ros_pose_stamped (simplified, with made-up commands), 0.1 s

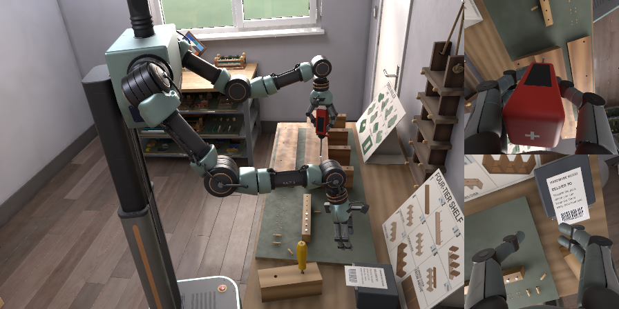R 604 -327 952, 23 -13 -97, -49 -87 0, 54, tips 0 -36 145, 12 35 146, -12 35 147. L 643 135 1119, 3 -4 -100, -82 57 -5, 35, tips 0 25 144, 12 -28 146, -12 -28 147. Base. Camera 270 -1148 1784, 0 86 -51, 99 -6 -10
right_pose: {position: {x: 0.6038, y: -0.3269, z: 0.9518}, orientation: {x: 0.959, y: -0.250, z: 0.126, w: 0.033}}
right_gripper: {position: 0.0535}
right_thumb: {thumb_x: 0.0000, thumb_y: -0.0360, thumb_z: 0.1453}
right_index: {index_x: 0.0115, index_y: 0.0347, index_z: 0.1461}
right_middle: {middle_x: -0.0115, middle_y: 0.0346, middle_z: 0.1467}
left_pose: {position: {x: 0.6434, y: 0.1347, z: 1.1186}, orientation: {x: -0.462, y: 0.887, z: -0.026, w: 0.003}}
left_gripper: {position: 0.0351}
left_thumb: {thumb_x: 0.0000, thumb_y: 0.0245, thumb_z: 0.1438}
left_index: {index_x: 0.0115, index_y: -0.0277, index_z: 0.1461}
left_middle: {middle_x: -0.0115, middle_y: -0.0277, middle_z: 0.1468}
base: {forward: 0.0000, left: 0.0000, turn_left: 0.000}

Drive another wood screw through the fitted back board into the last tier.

right_pose: {position: {x: 0.6040, y: -0.3267, z: 0.9516}, orientation: {x: 0.959, y: -0.250, z: 0.126, w: 0.034}}
right_gripper: {position: 0.0538}
right_thumb: {thumb_x: 0.0000, thumb_y: -0.0360, thumb_z: 0.1452}
right_index: {index_x: 0.0115, index_y: 0.0343, index_z: 0.1460}
right_middle: {middle_x: -0.0115, middle_y: 0.0351, middle_z: 0.1467}
left_pose: {position: {x: 0.6457, y: 0.1346, z: 1.1175}, orientation: {x: -0.462, y: 0.887, z: -0.025, w: 0.003}}
left_gripper: {position: 0.0201}
left_thumb: {thumb_x: 0.0000, thumb_y: -0.0083, thumb_z: 0.1280}
left_index: {index_x: 0.0115, index_y: 0.0030, index_z: 0.1337}
left_middle: {middle_x: -0.0115, middle_y: 0.0001, middle_z: 0.1374}
base: {forward: 0.0000, left: -0.0001, turn_left: 0.000}
